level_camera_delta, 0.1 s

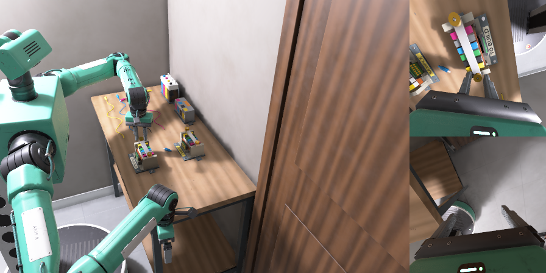R -102 929 715, 0 100 0, 26 0 -97, 110. L -256 874 1240, 1 100 0, -100 1 8, 28. Base. Camera 961, 2 57 82, 100 -3 0

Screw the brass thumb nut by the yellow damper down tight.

R500500500500500500500 L500500500500439500500 B500500500
